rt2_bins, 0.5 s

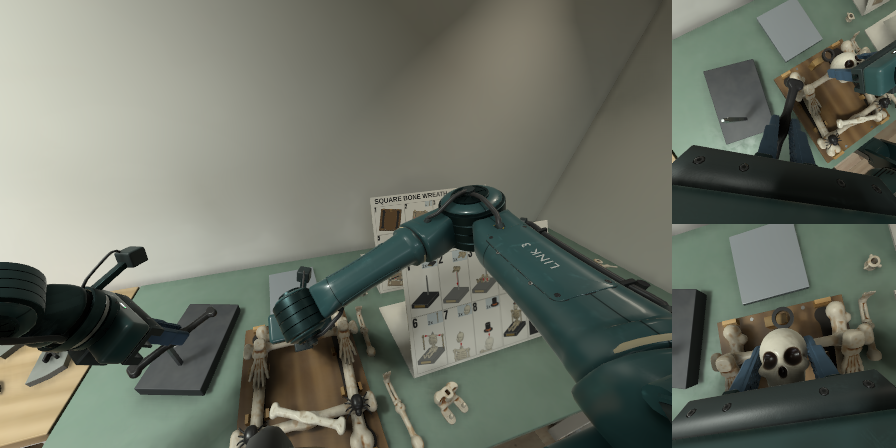R 419 -19 99, 46 0 -89, 0 -100 0, 55. L 390 188 210, 32 -33 -89, -71 -71 1, 15. Base. Camera 116 -22 572, 81 -21 -55, -25 -97 0

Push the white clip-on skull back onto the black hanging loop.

0 131 134 121 128 136 128 150 128 128 128 128 128 128 255 128 128 128
